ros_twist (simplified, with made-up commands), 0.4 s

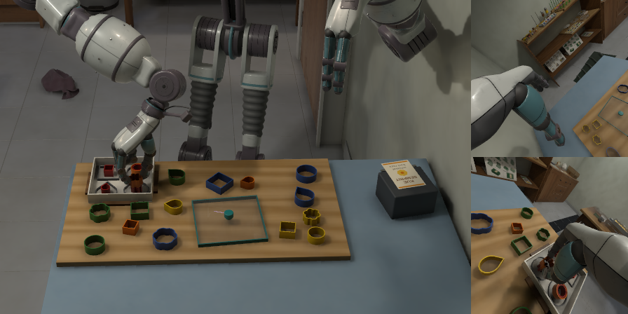R 658 -60 855, 0 0 -100, 73 -69 1, 14, tips 21 34 153, 23 82 155, 9 55 81. L 714 441 1279, 0 0 -100, -100 0 0, 119, tips 21 13 152, 30 -130 154, 6 -130 154. Base. Camera 2160 613 2077, -79 -21 -58, -27 96 1

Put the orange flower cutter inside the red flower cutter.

right_twist: {linear: {x: -0.001, y: 0.001, z: -0.009}, angular: {x: 0.00, y: 0.00, z: 0.00}}
right_gripper: {position: 0.000}
right_thumb: {thumb_x: 0.000, thumb_y: 0.000, thumb_z: 0.000}
right_index: {index_x: 0.000, index_y: 0.000, index_z: 0.000}
right_middle: {middle_x: 0.000, middle_y: 0.000, middle_z: 0.000}
left_twist: {linear: {x: 0.000, y: 0.000, z: 0.000}, angular: {x: 0.00, y: 0.00, z: 0.00}}
left_gripper: {position: 0.119}
left_thumb: {thumb_x: 0.000, thumb_y: 0.000, thumb_z: 0.000}
left_index: {index_x: 0.000, index_y: 0.000, index_z: 0.000}
left_middle: {middle_x: 0.000, middle_y: 0.000, middle_z: 0.000}
cmd_vel: {linear: {x: 0.000, y: 0.000}, angular: {z: 0.000}}
